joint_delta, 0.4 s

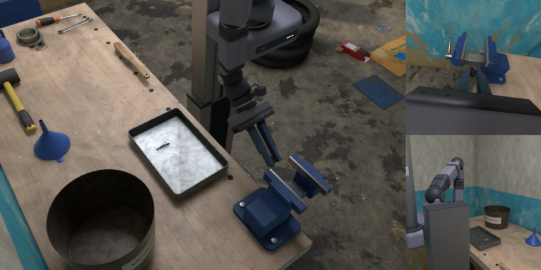R joints 54 50 138 130 59 -7, 424 -196 109, 81 0 -59, 0 -100 0, 17. Torso joints 976. Camera 797 -747 956, -51 40 -76, 59 81 3

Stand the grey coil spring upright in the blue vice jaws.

R469504478520491519483
